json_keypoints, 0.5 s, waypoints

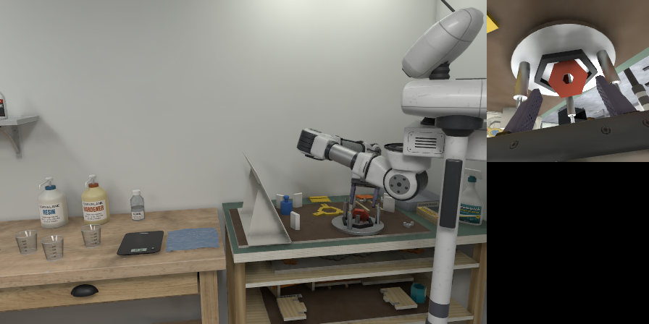R 434 -303 922, 1 51 -86, -100 2 0, 78. Base. Camera 89 1214 1416, 50 -84 -21, -86 -51 -3
{"arm": {"points": [432.8, -364.7, 1025.0, 482.6, -304.3, 921.7, 384.5, -302.5, 922.0]}, "base": [0.0, 0.0, 0.000]}

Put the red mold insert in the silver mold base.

{"arm": {"points": [433.4, -344.2, 989.4, 483.2, -283.9, 886.1, 385.2, -282.1, 886.4]}, "base": [0.1, 0.1, 0.000]}
